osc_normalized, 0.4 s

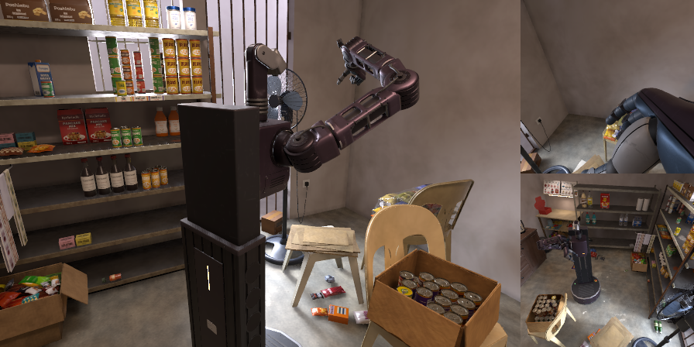R 531 -37 1328, 29 70 -65, 92 -38 0, 39, tips 13 4 104, 13 74 105, 5 37 62, -8 33 55, -18 32 50. Base. Camera -619 -637 1348, 70 65 -30, 68 -73 -1

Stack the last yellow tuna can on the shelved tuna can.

[-0.002, 0.000, 0.001, 0.000, 0.000, 0.000, 0.02, 0.000, 0.000, 0.000, 0.000, 0.000, 0.000, 0.000, 0.000, 0.000, 0.000, 0.000, 0.000, 0.000, 0.000, 0.000, -0.089, -0.278, -0.111]
